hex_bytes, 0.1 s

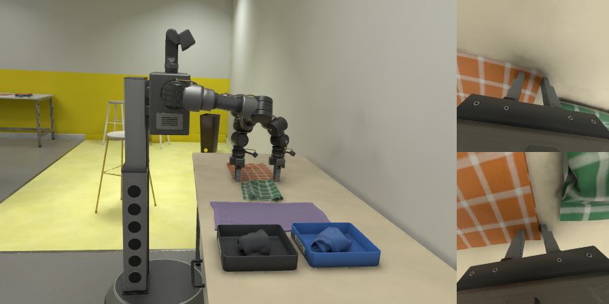R 72 552 1845, 0 100 5, 14 5 -99, 34. L 278 552 1875, 0 100 4, 14 5 -99, 35. Base. Camera 1385, 1 22 98, 100 -5 0

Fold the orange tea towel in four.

8057F67FE800800800BB88007F9802800800800BC1800800800
